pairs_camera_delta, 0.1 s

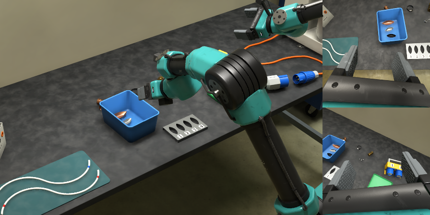R 297 -301 1933, -79 -9 60, 42 -79 44, 94. L -31 -45 1741, -53 14 84, 84 -6 54, 70. Camera 1309, 3 -80 -59

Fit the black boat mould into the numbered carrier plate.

R: rotation rx=+0.0 ry=-0.1 rz=+0.0 | L: position x=-15 y=-14 z=+41 rotation rx=-3.2 ry=+1.8 rz=-4.2
